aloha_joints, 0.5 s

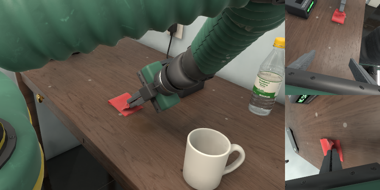R joints 52 67 50 107 -2 30 -12, 489 -97 31, 9 71 -69, -8 -69 -72, 2. L joints 54 63 60 83 -20 66 -96, 529 212 121, -7 -56 -83, -99 11 1, 100. Torso joints 578. Base. Camera 32 -472 405, 69 52 -51, 62 -78 4
[0.935, 1.108, 1.049, 1.451, -0.348, 1.160, -1.676, 0.91, 0.902, 1.178, 0.881, 1.872, -0.040, 0.521, -0.210, 0.02, 0.578, 0.000, 0.000, 0.000]

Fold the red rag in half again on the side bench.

[0.935, 1.108, 1.049, 1.451, -0.348, 1.160, -1.677, 0.91, 0.893, 1.127, 0.869, 1.879, -0.038, 0.534, -0.185, 0.22, 0.578, 0.000, 0.000, 0.000]
